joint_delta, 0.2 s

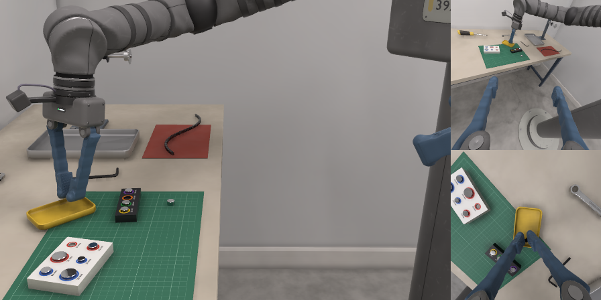R joints 61 48 -63 75 -139 95 -22, 640 -383 39, 17 5 -98, 27 -96 0, 6. L joints 15 41 -7 133 -116 94 -53, 397 109 223, 14 -85 -51, -97 -21 9, 124. Camera 947 347 409, -62 -69 -37, -75 67 0

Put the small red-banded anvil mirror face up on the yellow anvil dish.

R488495502495496487516499
